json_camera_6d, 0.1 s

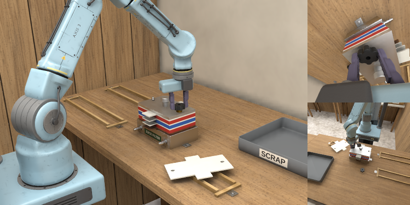R 100 4 1404, 6 94 35, -95 16 -27, 35. Base. Camera 634, -5 -94 -35
{"arm": {"position": [0.100, 0.004, 1.404], "rotation": [0.309, 0.315, -0.897, -0.949, 0.161, -0.270], "gripper": 0.035}, "base": [0.000, 0.000, 0.000]}

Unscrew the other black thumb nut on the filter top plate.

{"arm": {"position": [0.094, 0.001, 1.411], "rotation": [0.733, 0.196, -0.651, -0.678, 0.285, -0.677], "gripper": 0.000}, "base": [0.000, 0.000, 0.000]}
